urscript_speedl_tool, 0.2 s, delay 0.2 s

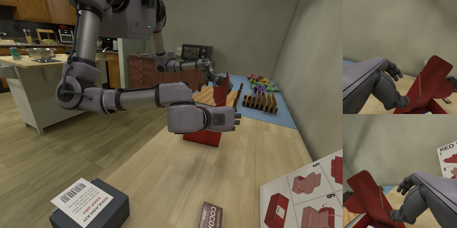R 196 231 502, 30 42 86, 95 -23 -22, 48, tips 15 16 124, 23 78 125, 5 79 125, -14 79 122, -35 79 110. L 303 233 856, -23 42 -88, -91 23 34, 49, tips 15 -15 124, 23 -79 125, 5 -79 125, -14 -79 121, -35 -79 109. Base. Camera 1241, 3 44 90, 100 -7 0

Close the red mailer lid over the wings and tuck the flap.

speedl(in_tool([0.058, 0.009, 0.115, 0.07, 0.01, -0.08]), a=5) # right
rq_move(128) # right
set_thumb([0.000, 0.000, 0.000]) # right
set_index([0.000, 0.000, 0.000]) # right
set_middle([0.000, 0.000, 0.000]) # right
set_ring([0.000, 0.000, 0.000]) # right
set_little([0.000, 0.000, 0.000]) # right
speedl(in_tool([0.058, -0.005, 0.116, -0.07, -0.01, 0.08]), a=5) # left
rq_move(132) # left
set_thumb([0.000, 0.000, 0.000]) # left
set_index([0.000, 0.005, 0.000]) # left
set_middle([0.000, 0.000, 0.000]) # left
set_ring([0.000, 0.000, 0.000]) # left
set_little([0.000, 0.000, 0.000]) # left
set_base([0.000, 0.000, 0.00])
